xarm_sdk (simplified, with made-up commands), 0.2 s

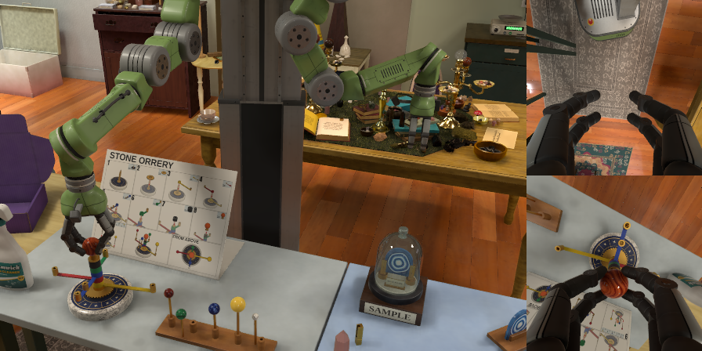R 577 -331 157, 1 0 -100, 19 -98 0, 18, tips 20 -17 145, 18 18 145, -18 16 146, -18 -17 145. L 20 480 194, 0 0 -100, -98 18 0, 40, tips 18 28 147, 18 -28 147, -18 -28 147, -18 28 146. Base. Camera 1533 123 847, -88 -6 -46, -7 100 0
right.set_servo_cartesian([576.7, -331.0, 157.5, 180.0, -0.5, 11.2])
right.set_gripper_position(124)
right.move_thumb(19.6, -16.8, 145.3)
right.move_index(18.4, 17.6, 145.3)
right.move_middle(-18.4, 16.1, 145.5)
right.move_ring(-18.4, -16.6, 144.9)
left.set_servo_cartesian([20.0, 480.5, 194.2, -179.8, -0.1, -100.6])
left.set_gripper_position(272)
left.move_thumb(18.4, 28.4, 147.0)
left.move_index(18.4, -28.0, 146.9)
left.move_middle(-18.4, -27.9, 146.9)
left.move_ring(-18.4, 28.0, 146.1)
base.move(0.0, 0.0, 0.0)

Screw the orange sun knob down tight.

right.set_servo_cartesian([575.9, -329.7, 147.0, 180.1, 0.1, -6.3])
right.set_gripper_position(24)
right.move_thumb(17.7, 14.0, 128.5)
right.move_index(19.4, -25.9, 117.6)
right.move_middle(-17.4, -27.5, 116.9)
right.move_ring(-17.4, 25.2, 118.2)
left.set_servo_cartesian([21.4, 479.9, 194.5, -179.9, -0.1, -100.6])
left.move_index(18.4, -28.5, 146.2)
left.move_middle(-18.4, -28.5, 146.2)
left.move_ring(-18.4, 28.3, 146.2)
base.move(0.0, -0.1, 0.0)
